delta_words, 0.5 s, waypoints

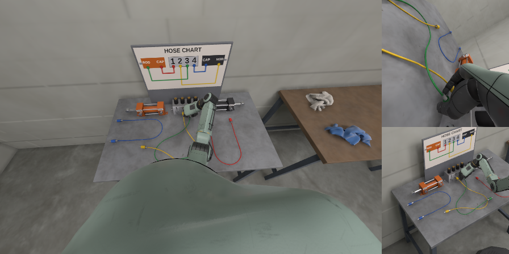R -7 782 601, -3 94 34, -100 0 -8, 13, tips 20 34 149, 21 79 150, 8 53 87, -13 49 79. Base. Head -20 57. Camera 831, 0 84 54, 100 0 0

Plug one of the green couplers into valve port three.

R right 0 close 11t499506500i501489500m500499503r500499500 B500500500
